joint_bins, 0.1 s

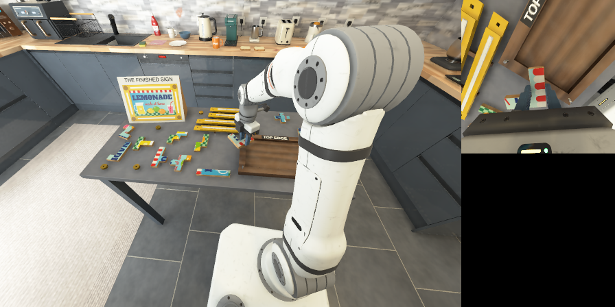R joints -21 17 110 1 53 69, 498 174 91, 0 1 -100, -74 -67 0, 28. Torso joints 448. Base. Head 9 50. Camera -1 162 594, 63 10 -77, 15 -99 0

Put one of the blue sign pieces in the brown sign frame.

137 127 129 129 126 76 0 128 128 128 128 128 128
